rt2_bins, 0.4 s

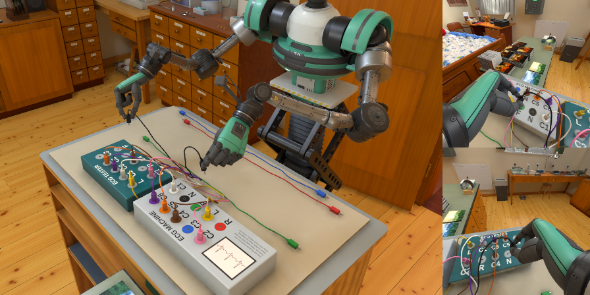R 659 -227 1011, 34 43 -84, 83 -55 6, 0, tips 15 37 124, 16 58 125, 7 45 63, -10 42 56, -22 42 51. L 671 135 1023, 42 -41 -81, -75 -65 -5, 1, tips 14 -35 124, 16 -56 126, 7 -45 63, -10 -42 56, -22 -42 51. Camera 1235 738 1613, -60 -58 -55, -70 71 2

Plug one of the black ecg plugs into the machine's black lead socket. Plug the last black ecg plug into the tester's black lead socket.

0 148 134 86 166 114 115 255 128 128 128 128 128 128 128 128 128 128 128 128 128 128 128 147 105 85 93 116 145 254 128 128 128 128 128 128 128 128 128 128 128 128 128 128 128
